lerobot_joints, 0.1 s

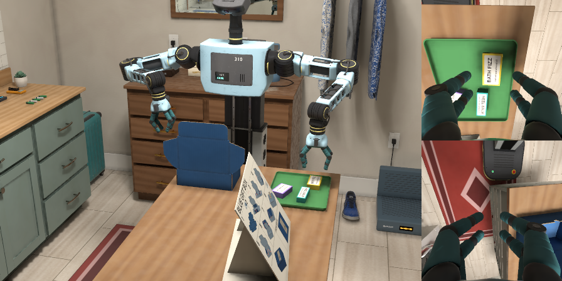R joints 29 75 -36 136 82 -89 -37, 338 -241 1019, -1 14 -99, -1 99 14, 26, tips 18 -21 131, 19 21 131, -19 21 131, -19 -22 131. L joints 60 88 -78 107 83 -73 -66, 389 438 958, 0 0 -100, -7 100 0, 68, tips 19 42 131, 19 -42 131, -19 -42 131, -19 42 131. Torso joints 788. Base. Camera 2437 726 1842, -88 -31 -36, -33 94 -1
{"right_j1.pos": 29.3, "right_j2.pos": 75.4, "right_j3.pos": -36.2, "right_j4.pos": 135.5, "right_j5.pos": 81.9, "right_j6.pos": -88.7, "right_j7.pos": -37.3, "right_grip.pos": 24, "right_thumb_x.pos": 18.1, "right_thumb_y.pos": -21.1, "right_thumb_z.pos": 130.8, "right_index_x.pos": 18.6, "right_index_y.pos": 21.4, "right_index_z.pos": 130.6, "right_middle_x.pos": -18.6, "right_middle_y.pos": 21.5, "right_middle_z.pos": 131.2, "right_ring_x.pos": -18.6, "right_ring_y.pos": -21.9, "right_ring_z.pos": 131.2, "left_j1.pos": 60.3, "left_j2.pos": 88.3, "left_j3.pos": -78.1, "left_j4.pos": 107.2, "left_j5.pos": 83.5, "left_j6.pos": -73.3, "left_j7.pos": -66.0, "left_grip.pos": 60, "left_thumb_x.pos": 18.9, "left_thumb_y.pos": 41.9, "left_thumb_z.pos": 130.8, "left_index_x.pos": 18.6, "left_index_y.pos": -41.8, "left_index_z.pos": 131.0, "left_middle_x.pos": -18.6, "left_middle_y.pos": -42.1, "left_middle_z.pos": 131.0, "left_ring_x.pos": -18.6, "left_ring_y.pos": 42.0, "left_ring_z.pos": 131.2, "t1.pos": 787.6, "forward.pos": 0.0, "left.pos": 0.0, "turn_left.pos": 0.0}

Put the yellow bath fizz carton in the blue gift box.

{"right_j1.pos": 29.4, "right_j2.pos": 75.3, "right_j3.pos": -36.2, "right_j4.pos": 135.5, "right_j5.pos": 81.8, "right_j6.pos": -88.8, "right_j7.pos": -37.3, "right_grip.pos": 24, "right_thumb_x.pos": 18.0, "right_thumb_y.pos": -21.4, "right_thumb_z.pos": 130.8, "right_index_x.pos": 18.6, "right_index_y.pos": 21.7, "right_index_z.pos": 130.7, "right_middle_x.pos": -18.6, "right_middle_y.pos": 21.9, "right_middle_z.pos": 130.9, "right_ring_x.pos": -18.6, "right_ring_y.pos": -21.9, "right_ring_z.pos": 131.6, "left_j1.pos": 58.9, "left_j2.pos": 87.0, "left_j3.pos": -79.3, "left_j4.pos": 105.9, "left_j5.pos": 82.4, "left_j6.pos": -70.9, "left_j7.pos": -66.3, "left_grip.pos": 59, "left_thumb_x.pos": 18.9, "left_thumb_y.pos": 40.9, "left_thumb_z.pos": 130.8, "left_index_x.pos": 18.6, "left_index_y.pos": -40.8, "left_index_z.pos": 131.0, "left_middle_x.pos": -18.6, "left_middle_y.pos": -41.1, "left_middle_z.pos": 131.0, "left_ring_x.pos": -18.6, "left_ring_y.pos": 41.9, "left_ring_z.pos": 131.2, "t1.pos": 787.5, "forward.pos": 0.0, "left.pos": 0.0, "turn_left.pos": 0.0}
